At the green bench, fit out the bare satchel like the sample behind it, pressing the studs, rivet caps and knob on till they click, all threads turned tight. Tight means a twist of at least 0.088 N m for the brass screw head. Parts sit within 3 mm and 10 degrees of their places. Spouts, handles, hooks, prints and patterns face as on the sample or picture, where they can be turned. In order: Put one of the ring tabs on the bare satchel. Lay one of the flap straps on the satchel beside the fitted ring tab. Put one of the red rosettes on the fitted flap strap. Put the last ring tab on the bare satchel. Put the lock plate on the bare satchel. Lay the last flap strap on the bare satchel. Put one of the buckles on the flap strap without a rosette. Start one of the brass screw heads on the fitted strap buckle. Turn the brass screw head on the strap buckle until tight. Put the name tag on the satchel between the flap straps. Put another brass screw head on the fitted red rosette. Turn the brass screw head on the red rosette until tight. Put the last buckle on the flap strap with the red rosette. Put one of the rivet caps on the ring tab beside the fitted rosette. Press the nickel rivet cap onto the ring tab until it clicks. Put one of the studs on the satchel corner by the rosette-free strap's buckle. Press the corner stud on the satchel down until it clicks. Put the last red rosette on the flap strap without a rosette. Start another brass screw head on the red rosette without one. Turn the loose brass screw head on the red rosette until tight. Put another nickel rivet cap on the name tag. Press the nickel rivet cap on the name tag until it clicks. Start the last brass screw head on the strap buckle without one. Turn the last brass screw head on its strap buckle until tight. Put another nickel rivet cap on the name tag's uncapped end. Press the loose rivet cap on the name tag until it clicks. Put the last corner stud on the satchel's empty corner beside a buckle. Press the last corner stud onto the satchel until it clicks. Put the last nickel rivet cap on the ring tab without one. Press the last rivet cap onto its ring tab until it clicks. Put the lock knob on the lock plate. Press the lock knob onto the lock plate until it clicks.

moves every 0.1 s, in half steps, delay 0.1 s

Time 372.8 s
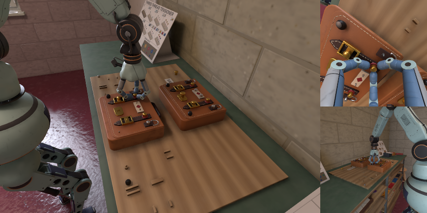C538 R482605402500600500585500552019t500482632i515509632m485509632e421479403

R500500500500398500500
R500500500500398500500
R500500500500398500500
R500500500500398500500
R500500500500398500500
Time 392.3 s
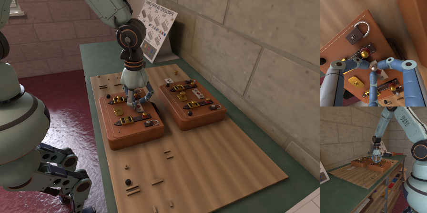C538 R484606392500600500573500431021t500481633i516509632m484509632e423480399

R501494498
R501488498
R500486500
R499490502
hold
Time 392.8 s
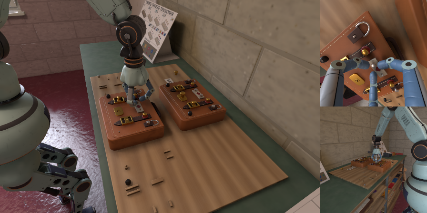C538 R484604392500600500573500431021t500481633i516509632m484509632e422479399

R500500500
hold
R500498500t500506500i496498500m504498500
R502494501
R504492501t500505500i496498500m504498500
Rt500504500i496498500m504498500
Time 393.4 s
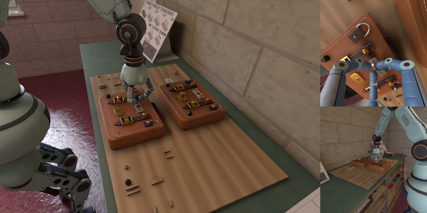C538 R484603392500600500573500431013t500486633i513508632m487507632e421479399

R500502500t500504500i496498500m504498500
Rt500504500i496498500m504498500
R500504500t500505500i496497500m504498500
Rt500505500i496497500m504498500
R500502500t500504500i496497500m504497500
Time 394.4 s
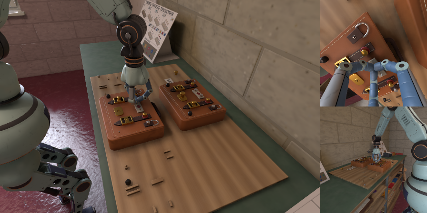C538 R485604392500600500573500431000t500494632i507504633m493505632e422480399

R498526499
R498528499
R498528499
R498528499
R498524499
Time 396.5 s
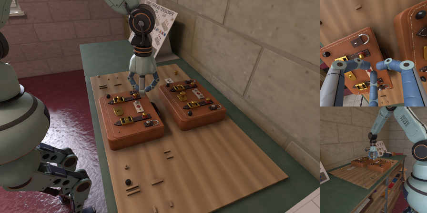C538 R493598402496600496590502457020t500481633i515509632m485509632e425482404

R564502569497444505500i501500500
R564502569495444504500
R563502570493444503500
R565502572493442503500
R564502569493444503500
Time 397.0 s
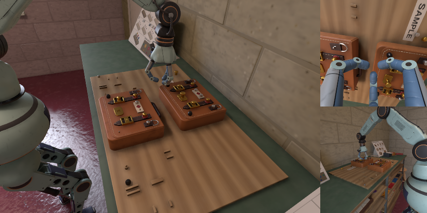C538 R510598421495599489599505508021t500481632i516509632m484509633e436496413

R564502569493444500500
R563502570493444500500
R563502570493444500500
R564508569494448498500
R562516565494454498500
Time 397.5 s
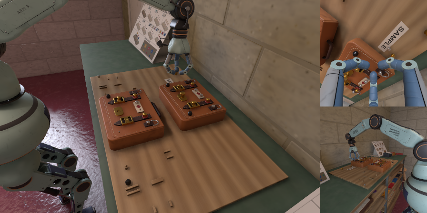C538 R526599438501598482585509552021t500481632i516509632m484509633e444510422

R548532553495462497500
R534546536498472496500
R517546517499486497500
R507536505
R502520501
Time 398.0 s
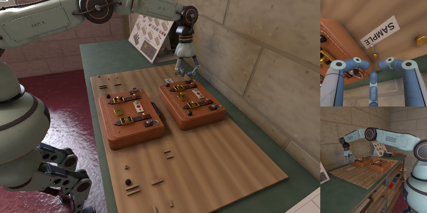C538 R535608448507598479569510572021t500481632i516509632m484509633e450531429

hold
hold
hold
R501514496
R502526494
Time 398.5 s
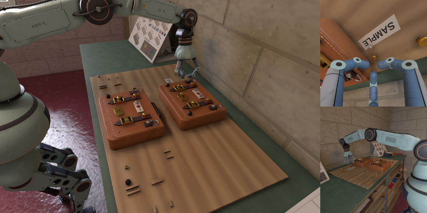C538 R535610448508598480569509572021t500481632i516509632m484509633e450532429

R501532496
R499532497
R499532497
R501530498
R503524499
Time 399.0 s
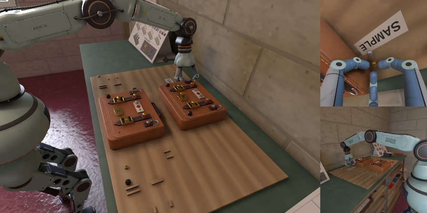C538 R535619447508598480569510572021t500481632i516509632m484509633e451535429

R500516500
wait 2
Ri501500501
hold
R500502500
R502500501503500502500t500502499i498498499m503498498
R505500503509502504500t500505497i494496497m507496496
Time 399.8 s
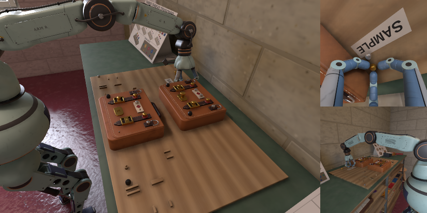C538 R535621447507598480569509572020t500481632i515509632m484509633e452538428

R505500506513504502500t500508495i491494494m511494493
R507500507515506503500t500507497i492495495
R504502508517506504500t500497503i504502504m496503504
R505504506518504505500t500497503i505503504m495503504
R505504506515504506500t500496504i505503505m494503505
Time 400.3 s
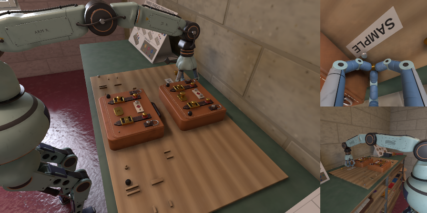C538 R536621449503600493572503569012t500485631i512506631m489507631e454541425

R507502505512504504500t500498501i502502501m497501501
R503500502t500500499m499500500
Rt500501499i500500499m501500499
hold
hold
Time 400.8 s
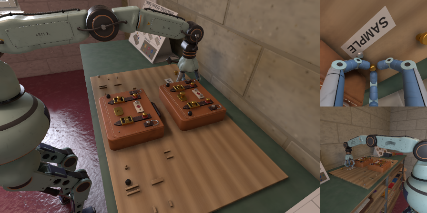C538 R537622450501600500573500568018t500483632i515508632m485509633e455544423

hold
R498502499502500501500t500498500i501501500m499500500
R497504498
Rt500499500
R498502499
Rm499500500
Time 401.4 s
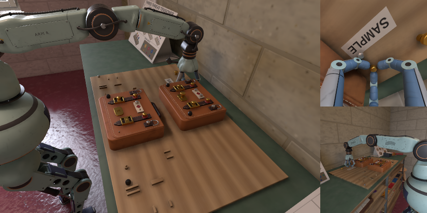C538 R537622450501600500573499568020t500482632i516509632m485509632e455543423

Rt500499501
Rt500504500i496498500m504497500
hold
R500504500t500504500i496497500
Rt500504500i496497500m504498500
R500506500t500499500i500499500m501500500
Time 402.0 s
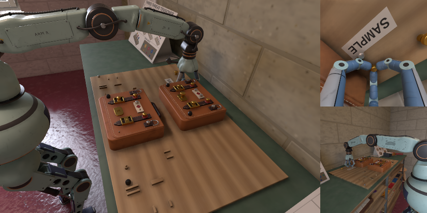C538 R536622450501600500573499568012t500486632i513507632m488507632e455543423

Rt500502498i496498497m504498497
Rt500504496i492496494m508496494
Rt500507496i490494493m510494493
Ri491495494m509495494
R500502500
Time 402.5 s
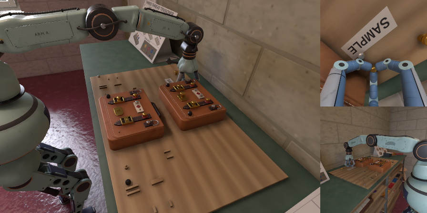C538 R536623450500600500573499568009t500487631i511506631m489506631e455543423

hold
Rt500505497
hold
R500498500
R500492500
R500482500
R500464500
R498446499500498500500
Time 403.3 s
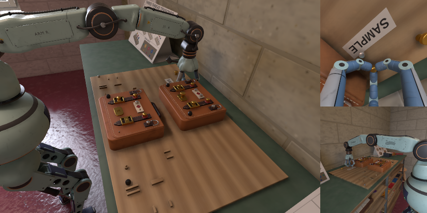C538 R536620450500600500573499568009t500487631i511506631m489506631e454541423

R494426491500490500500
R485416480500482500500
R467428456500470500500
R447454432500460500500
R438476418499452502500
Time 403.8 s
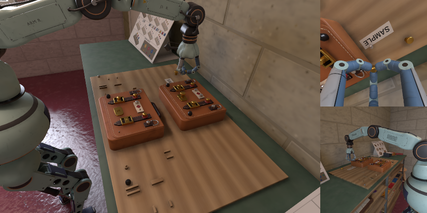C538 R533603445501600501564499577009t500487631i511506631m489506631e450523420

R434492416499448502500
R435498414499444502500
R435498414497444501500
R434498416497446501500
R434498413499444502500
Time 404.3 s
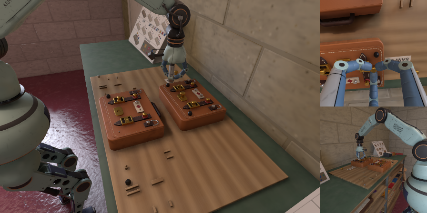C538 R517599422501600501520499598009t500487631i511506631m489506631e438497410

R435496414499444502500
R437496415499444502500
R435498414499444502500
R435498414497444501500
R437496415498444499500
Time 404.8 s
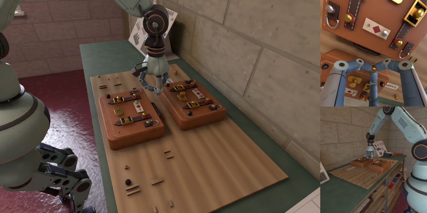C538 R500598398500600501469499595009t500487631i511506631m489506631e428484401

R437496415500446500500
R439498416499450502500i491496495m508494495
R443502421497454501500
R451508434497464501500
R463514452499474502500
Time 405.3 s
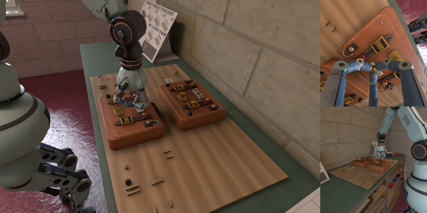C538 R482598374500600501426500567009t500487631i510506631m489505631e418477391

R481520472499486502500
R492522490
R498514499
R500504500
hold
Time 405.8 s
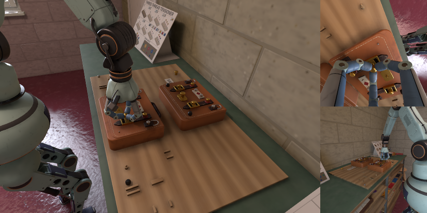C538 R478602368500600500421500561009t500487631i510506631m489505632e419477389

hold
hold
R500504500
R503508499
R503508499
R500506500
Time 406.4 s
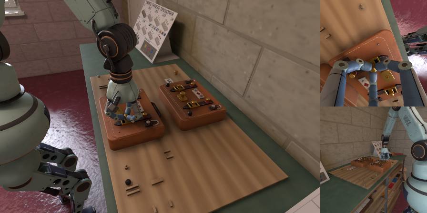C538 R478603368500600500421500561009t500487631i510506631m489505632e420478389

R500506500
R500506500
R500508500
R500506500
R500504500t500506496i493496495m510495493
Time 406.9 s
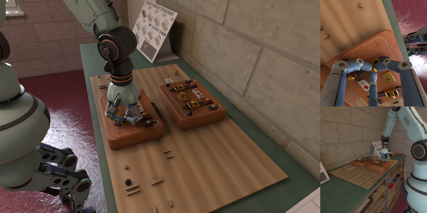C538 R478605368500600500421500561008t500488631i510506631m489505632e421479389

hold
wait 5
R503502499500546500500
R503502499500592500500
R500502500500610500500
R500502500500612500500
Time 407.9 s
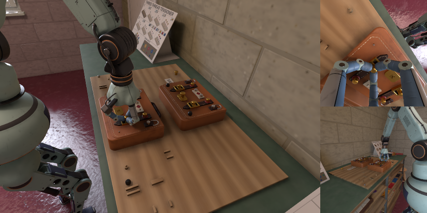C538 R478605368500600500444500583008t500488630i511506631m489506631e421479389

R500502500500612500500
R500502500500614500500
R501502498500612500500
R501502498500612500500
R500502500500614500500
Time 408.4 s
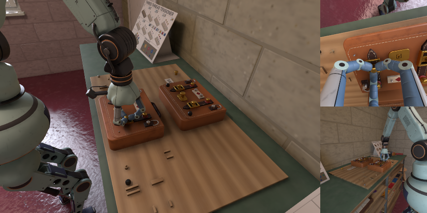C538 R478605368500600500543500590008t500488630i511506631m490506631e421479389

R500502500500614500500
R501500498502612501500
R501500498502614501500
R500502500500612500500
R500502500498612499500t500505497i491497495m508494494
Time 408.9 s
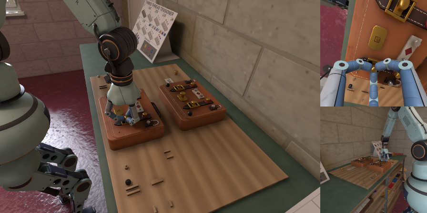C538 R478605368499600500600501498008t500488631i511506631m490506631e421479389

R500500500500610500500
R500500500500612500500
R501502498500612500500
R500502500500612500500
R500500500500610500500
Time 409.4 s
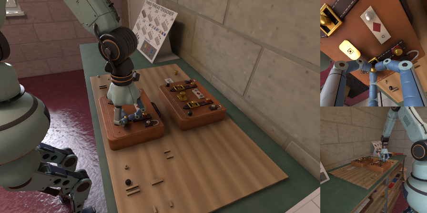C538 R478605368499600500549500413008t500487631i511506631m489505631e421479389

R500500500500610500500
R500502500498612499500
R500502500498612499500
R500500500501612498500
R500500500501612498500
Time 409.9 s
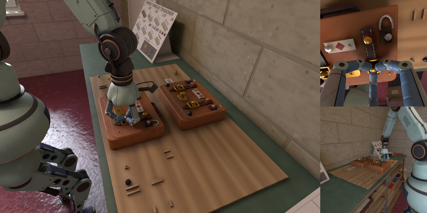C538 R478605368499600499450499413008t500487631i511506631m489505631e421479389

R500500500500612500500
R500500500500610500500
R500502500500612500500
R500500500500604500500
R502500501500564500500
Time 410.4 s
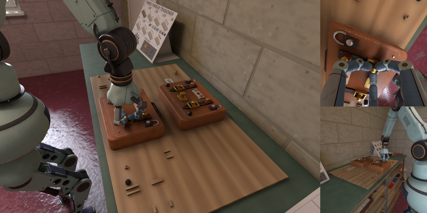C538 R478605368500600500401500489008t500487631i510506631m489505631e421479389

R503502499500524500500
R501500498
hold
R500502500500498500500t500504497i494497497m507496495
R500500500500492500500t500501499i498499499m503498498
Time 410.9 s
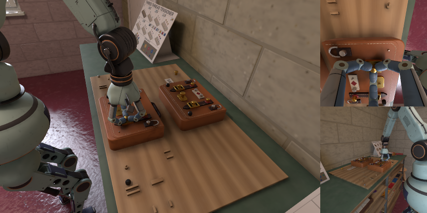C538 R478605368500600500402500518008t500488631i510506631m489506631e421479389

R500500500500484500500t500499500i501500500m499500500
R502502501500468500500t500497500i503502500m498502500
R500502500500450500500t500497500m498502500
R500500500499426502500
R500500500499406502500
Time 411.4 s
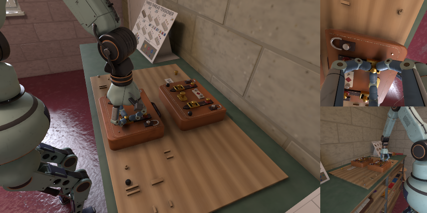C538 R478605368500600500401500487015t500484631i513508631m487507631e421479389

R500500500500394500500
R500500500502390501500i501500500m499501500
R500500500500392500500
R501500498500392500500t500499501i501500501m499501501
R500498500500392500500
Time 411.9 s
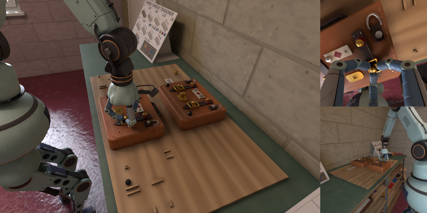C538 R478605368500600499455499410017t500484631i514508631m486508631e421479389

R500500500500392500500i501501501
R500500500500392500500
R500500500502392501500
R500500500502392501500
R500500500500394500500
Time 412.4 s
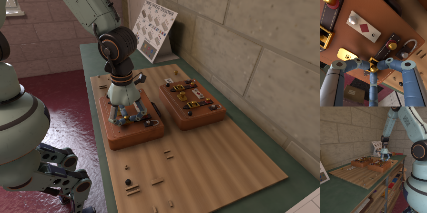C538 R478605368499600500552500415018t500483632i515509632m485508632e421479389

R500500500500394500500
R500500500500392500500
R501500498500392500500
R500500500500392500500
R500500500500392500500
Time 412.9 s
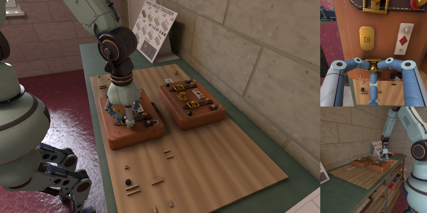C538 R478605368500600500600500498018t500483632i515509632m485508632e421479389

R500500500500392500500
R500500500500392500500
R500500500500392500500
R500500500500392500500
R500500500500392500500
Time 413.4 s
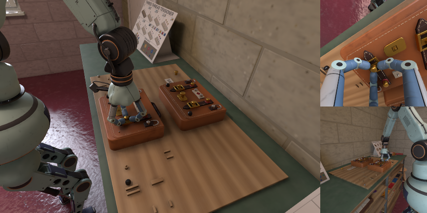C538 R478605368500600500547500588018t500483632i515509632m485508632e421479389

R500500500498392499500
R500500500498392499500
R500500500499392502500
R500500500499392502500
R500500500500392500500
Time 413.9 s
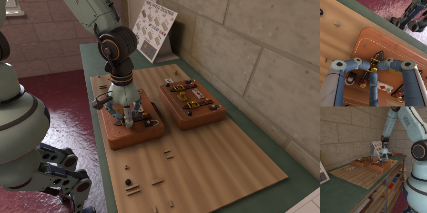C538 R478605368499600499450500587018t500483632i515509632m485508632e421479389

R500498500500400500500
R500498500500438500500
R500500500500476500500
hold
hold
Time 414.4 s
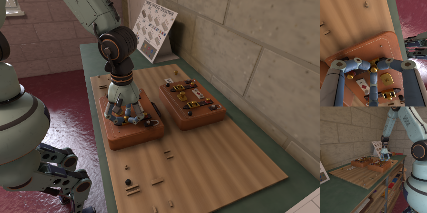C538 R478605368500600499415500553018t500483632i515509632m485508632e421479389

R500500500500508500500t500504500i496498500m504498500
R500500500500516500500
R500500500500520500500t500504501i496497500m504498500
R500500500500526500500t500504501i496497500m500500499
R500500500500544500500t500500499i499499499m502499499
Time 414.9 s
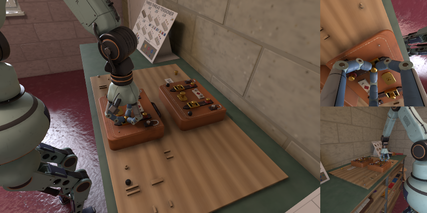C538 R478605368500600499422500563011t500487633i512507633m488507633e421479389

R500500500500562500500t500502497i495497496m506496496
R500500500500580500500t500504495i492496493m509494494
R500500500500596500500t500506497i491496494m509494494
R500500500500604500500t500506496i490496493m509494493
R500498500500604500500
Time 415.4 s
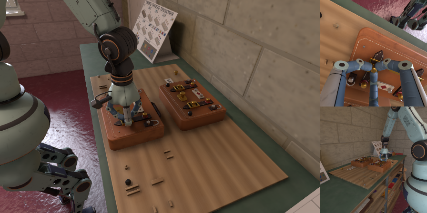C538 R478605368499600500492500600009t500488631i511505632m489506632e421479389

R502498501500604500500
R502498501500606500500
R501498498500606500500
R501498498500604500500
R502498501498604499500
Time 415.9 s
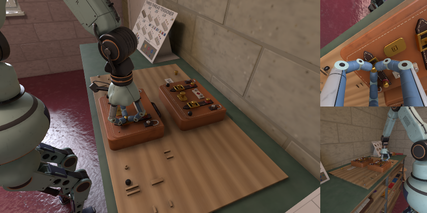C538 R478605368499600500571501570008t500488631i511505632m489506632e421479389

R503498499498606499500
R501498498501604498500
R501498498501606498500
R501498498500604500500
R501498498500606500500
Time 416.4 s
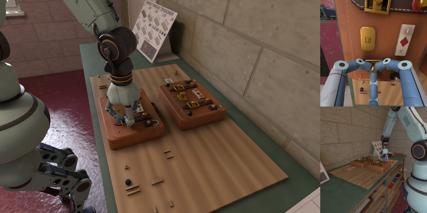C538 R478605368500600499596500471008t500487631i511505632m489506632e421479389

R501498498500604500500
R501498498500604500500
R501498498500604500500
R501498498501606498500
R500498500501606498500i490498494
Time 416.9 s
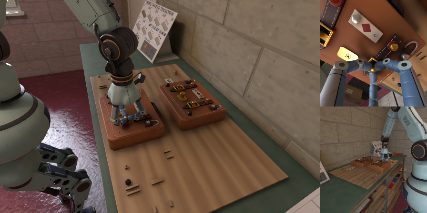C538 R478605368499600500529500404008t500487631i511505631m489506632e421479389

R500498500500606500500
R500498500500604500500
R500498500500604500500
R498498499500604500500
R500498500500604500500
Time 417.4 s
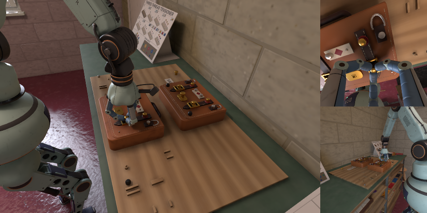C538 R478605368500600500445500417008t500488631i510506631m489506632e421479389

R500498500500606500500
R500498500500606500500
R500498500500604500500
R500498500500598500500
R500498500500562500500
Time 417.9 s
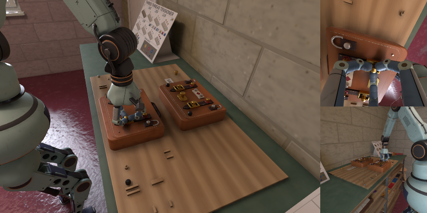C538 R478605368500600500400500499008t500488631i510506632m489506632e421479389

hold
Rt500505497i492497494m507495495
Rt500503498i494498496m506496496
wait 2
R500496500
hold
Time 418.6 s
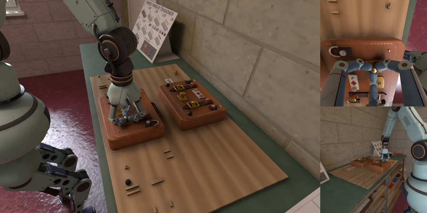C538 R478605368500600500401500517009t500487631i511506632m489506632e421479389

hold
R500498500500494500500i495498497m505497497
R500498500500484500500t500501499i498499499m502499499
R500496500500470500500t500499500i501501500m499501500
R500498500500452500500t500497500i503502500m497502500
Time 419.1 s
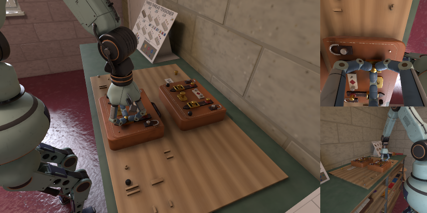C538 R478605368500600500400500505011t500487632i511507633m488506633e421479389

R500498500500426500500t500496500
R500500500500404500500t500497500
R500500500500394500500i502501500m499501500
R500500500500392500500m499501500
R500500500500394500500t500499501
